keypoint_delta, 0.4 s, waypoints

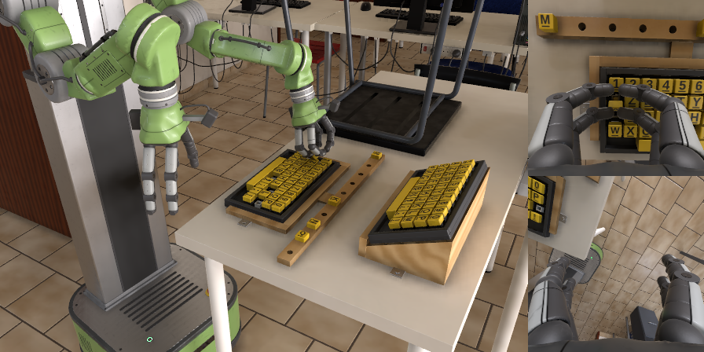R -172 443 733, 2 100 1, -11 1 -99, 126, tips 18 -74 147, 18 74 147, -18 74 147, -18 -74 147. L 121 608 1121, 27 95 -17, -54 0 -84, 4, tips 18 10 131, 18 -10 131, -18 -10 130, -18 10 130. Base. Camera 653, -2 51 86, 100 4 0

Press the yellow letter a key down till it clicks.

L508500495503500504498500497t500500500i500500500m500500500r500500500 B500500500
